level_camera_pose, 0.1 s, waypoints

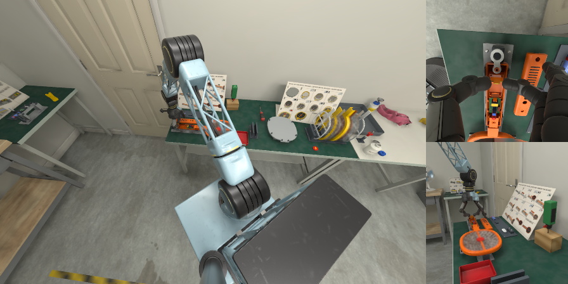R -279 851 763, 0 100 -2, 10 2 99, 18, tips 0 -22 158, 30 95 176, 0 19 160, -30 94 177. Camera 912, 0 82 57, 100 0 0
R430713441500600498510502599018t500500500i500500500m500500500r500500500

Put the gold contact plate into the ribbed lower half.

R430712441500600499509501600004t500505498i500501500m500493497
